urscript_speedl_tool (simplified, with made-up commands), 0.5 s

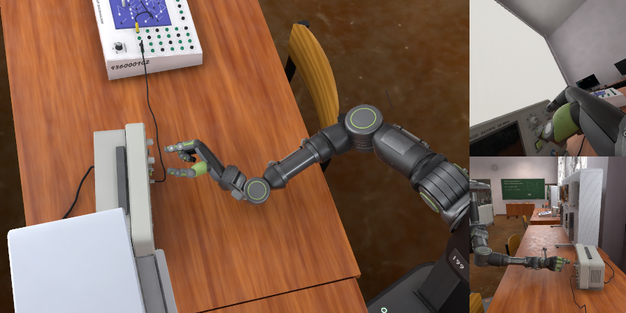R -92 1455 934, -98 12 -14, -19 -49 85, 22, tips 16 24 114, 18 75 113, 6 50 71, -12 46 64, -26 44 58. Camera 1575, 3 84 55, 100 -4 0

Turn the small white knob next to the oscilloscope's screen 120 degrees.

speedl(in_tool([-0.001, 0.004, 0.009, -0.03, 0.00, -0.01]), a=5)
rq_move(188)
set_thumb([0.000, 0.000, 0.000])
set_index([0.000, 0.000, 0.000])
set_middle([0.000, 0.000, 0.000])
set_ring([0.000, 0.000, 0.000])
set_little([0.000, 0.000, 0.000])
